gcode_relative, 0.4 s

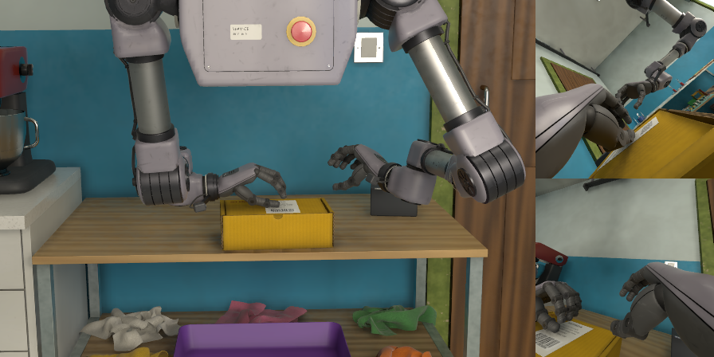R 416 -166 976, 58 67 -46, 60 3 80, 43, tips 14 16 125, 23 74 126, 5 74 125, -13 74 122, -34 75 109. L 418 -31 920, 7 -83 -55, 8 56 -83, 11, tips 17 -36 124, 22 -61 125, 5 -62 125, -12 -62 122, -31 -63 110. Base. Camera -1417 39 1309, 98 -3 -18, -3 -100 -1

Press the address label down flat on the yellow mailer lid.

T1 G91 G1 X11.1 Y-33.3 Z11.3 A0.0 B0.0 C0.0 S41.0
T2 G91 G1 X0.6 Y0.1 Z-0.7 A0.0 B0.0 C0.0 S20.7
T2 M100 (thumb) -3.3 2.1 -0.5
